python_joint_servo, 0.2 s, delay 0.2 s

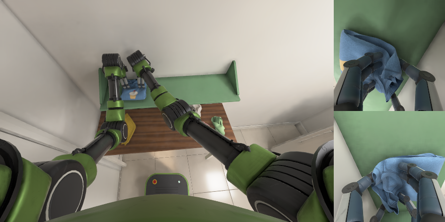R joints -34 54 51 -17 -70 -147, 702 169 1212, -3 6 -100, -100 -5 3, 38, tips 0 -28 146, 12 27 146, -12 27 146. L joints 5 33 89 -3 -84 -170, 693 270 1212, -3 -7 -100, 97 24 -4, 27, tips 0 22 144, 12 -22 145, -12 -22 146. Torso joints 839. Base. Camera 105 2 1830, 52 0 -85, 0 -100 0
right.servo_j([-0.590, 0.940, 0.881, -0.298, -1.215, -2.562])
right.gripper.move(0.038)
right.move_thumb(0.000, -0.028, 0.146)
right.move_index(0.012, 0.027, 0.146)
right.move_middle(-0.012, 0.027, 0.146)
left.servo_j([0.086, 0.580, 1.556, -0.046, -1.474, -2.976])
left.gripper.move(0.027)
left.move_thumb(0.000, 0.022, 0.144)
left.move_index(0.012, -0.022, 0.145)
left.move_middle(-0.012, -0.022, 0.146)
torso.move(0.839)
base.move(0.000, 0.000, 0.000)

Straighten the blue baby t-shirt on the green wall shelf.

right.servo_j([-0.595, 0.914, 0.939, -0.327, -1.195, -2.558])
right.move_thumb(0.000, -0.028, 0.145)
right.move_index(0.012, 0.027, 0.147)
right.move_middle(-0.012, 0.026, 0.146)
left.servo_j([0.085, 0.564, 1.593, -0.047, -1.432, -2.974])
left.gripper.move(0.028)
left.move_thumb(0.000, 0.023, 0.145)
left.move_index(0.012, -0.022, 0.146)
left.move_middle(-0.012, -0.022, 0.147)
